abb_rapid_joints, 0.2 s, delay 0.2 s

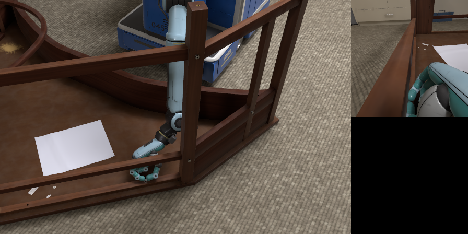R joints -32 106 20 29 74 -38 18, 972 312 43, 49 33 -81, 55 -83 0, 0, tips 20 43 128, 22 65 130, 7 53 77, -12 50 69, -26 49 62. Camera 1666 823 1287, -60 -34 -72, -51 86 2
MoveAbsJ [-32.0,106.2,20.1,28.7,74.4,-37.6,18.2], vmax, fine, tool0;
g_MoveTo 0.0;
Set_thumb [19.8,43.2,128.2];
Set_index [22.0,65.0,129.9];
Set_middle [7.4,52.8,76.6];
Set_ring [-11.7,50.0,68.6];
Set_little [-26.0,48.6,62.4];

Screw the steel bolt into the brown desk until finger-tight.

MoveAbsJ [-34.4,112.4,10.8,28.0,92.1,-42.9,10.0], vmax, fine, tool0;
Set_thumb [21.9,57.2,121.2];
Set_index [24.0,53.9,123.0];
Set_middle [7.4,53.7,75.3];
Set_ring [-12.1,50.8,67.2];
Set_little [-25.9,49.5,61.6];
